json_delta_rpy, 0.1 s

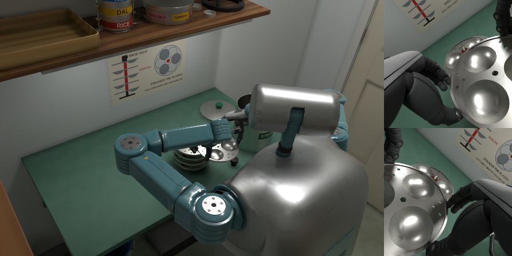R 440 -172 186, -3 14 -99, 98 18 0, 70, tips 15 4 124, 21 89 125, 4 89 125. L 424 -19 186, 2 -15 -99, -100 -8 0, 44, tips 10 -17 124, 19 -78 125, 4 -74 125. Base. Camera -270 620 1042, 60 -51 -62, -61 -79 6

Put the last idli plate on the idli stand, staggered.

{"right": {"position": {"x": 14.8, "y": 1.3, "z": 0.9}, "rotation": {"roll": 0.2, "pitch": 0.2, "yaw": -0.2}, "grip": 0.57, "index": {"index_x": 1.0, "index_y": 0.1, "index_z": 0.2}}, "left": {"position": {"x": 14.7, "y": 1.4, "z": 0.9}, "rotation": {"roll": 0.1, "pitch": 0.2, "yaw": -0.2}, "grip": 0.44}}
